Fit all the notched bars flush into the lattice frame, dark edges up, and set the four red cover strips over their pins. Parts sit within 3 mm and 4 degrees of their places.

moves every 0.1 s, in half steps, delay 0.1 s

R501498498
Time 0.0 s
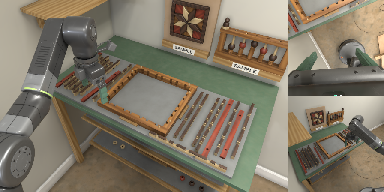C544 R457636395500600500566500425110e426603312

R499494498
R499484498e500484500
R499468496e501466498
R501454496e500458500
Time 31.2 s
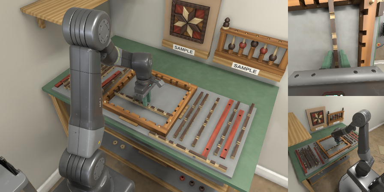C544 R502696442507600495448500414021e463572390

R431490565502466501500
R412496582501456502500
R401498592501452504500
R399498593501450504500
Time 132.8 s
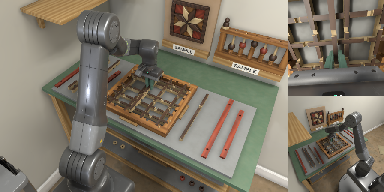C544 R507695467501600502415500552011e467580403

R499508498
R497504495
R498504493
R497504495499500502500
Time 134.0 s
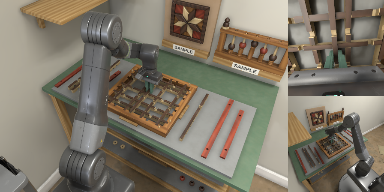C544 R506701467500600500415500552011e469583407

R499508498
R499504498
hold
hold
R501498498
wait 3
R499498498500500500510
hold
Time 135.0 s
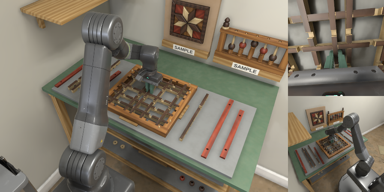C544 R506703467500600500415500553011e469583408

hold
hold
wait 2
R500484500
R498470499
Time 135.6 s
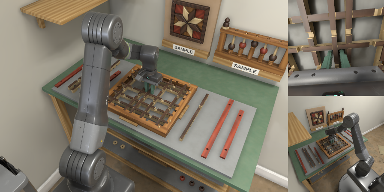C544 R506703467500600500415500553021e469583408

R496458499
R489458503
R468472519
R441490534
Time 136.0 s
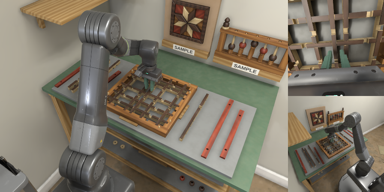C544 R505695467500600500415500553021e467581404

R415498548
R400500556
R393500561
R391500562
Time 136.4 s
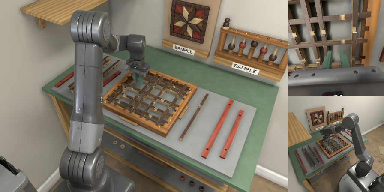C544 R489694477500600500415500553021e460582408

R391498562
R391498562
R391498562
R392498563
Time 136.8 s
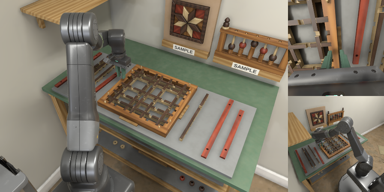C544 R466694491500600500415501553021e449586415

R393498561
R393498561
R393498561
R400500558
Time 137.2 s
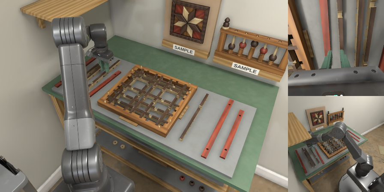C544 R443694505500600499415501553021e438594423

R417506546
R442512532
R469514517
R488510505
